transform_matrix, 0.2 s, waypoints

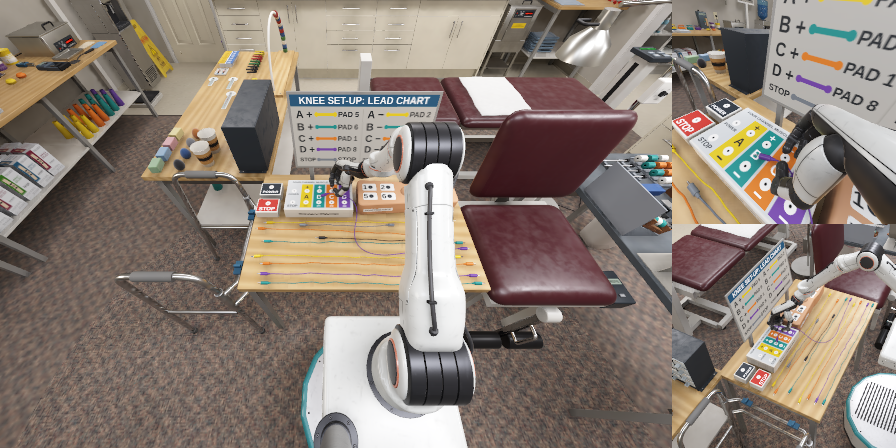R 745 170 95, -13 43 -89, 95 31 1, 5, tips 25 47 154, 25 86 157, 9 61 105, -14 57 94, -30 56 84. Base. Head 0 54. Camera 15 157 864, 58 0 -81, 0 -100 0
matrix: -0.275 0.952 -0.133 0.745 0.849 0.306 0.431 0.170 0.452 0.005 -0.892 0.095; gripper: 0.005; thumb: 0.025 0.047 0.154; index: 0.025 0.086 0.157; middle: 0.009 0.061 0.105; ring: -0.014 0.057 0.094; little: -0.030 0.056 0.084
base: 0.000 0.000 0.000
head: 0.001 0.951

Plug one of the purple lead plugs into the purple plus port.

matrix: -0.279 0.951 -0.136 0.744 0.848 0.310 0.431 0.175 0.452 0.005 -0.892 0.092; middle: 0.009 0.061 0.106; little: -0.031 0.056 0.084
